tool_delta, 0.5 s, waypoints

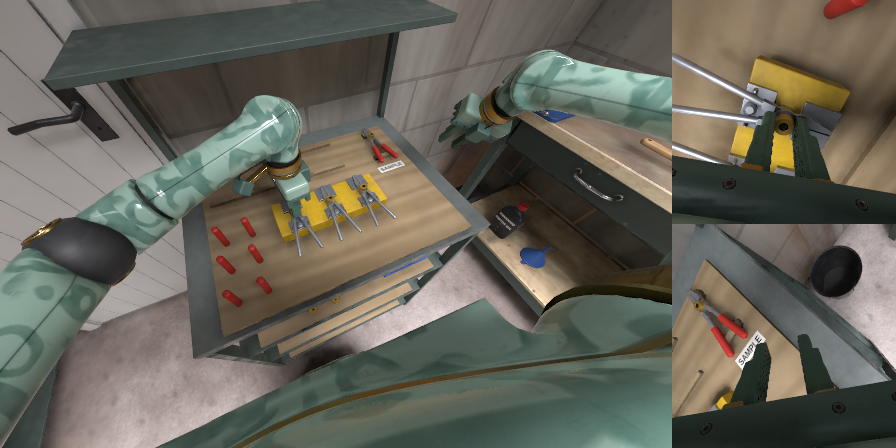R 292 358 498, -21 86 45, 92 33 -20, 29. L -97 410 318, -1 100 0, -51 -1 86, 19. Base. Camera 482, 0 83 56, 100 0 0

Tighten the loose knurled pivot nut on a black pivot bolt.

R500500500 L499498501501499496510 B500500500
